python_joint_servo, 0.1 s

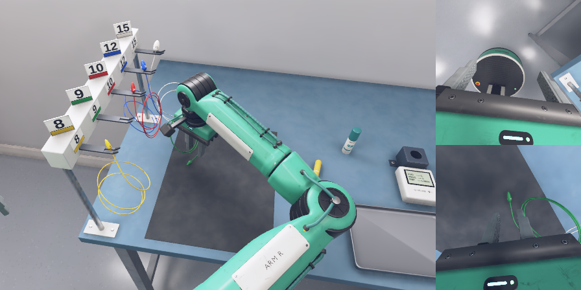R joints 74 81 -64 99 90 -98 -98, 516 -543 54, 3 4 -100, 90 44 5, 29. L joints 101 16 -85 101 102 -96 86, 501 -25 120, 0 0 -100, 0 -100 0, 110. Torso joints 473. Camera 0 -321 733, 56 -32 -76, -47 -88 2
right.servo_j([1.296, 1.406, -1.117, 1.731, 1.576, -1.711, -1.713])
right.gripper.move(0.029)
left.servo_j([1.767, 0.283, -1.481, 1.765, 1.783, -1.674, 1.501])
left.gripper.move(0.110)
torso.move(0.473)

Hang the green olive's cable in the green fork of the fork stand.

right.servo_j([1.284, 1.389, -1.129, 1.737, 1.542, -1.726, -1.739])
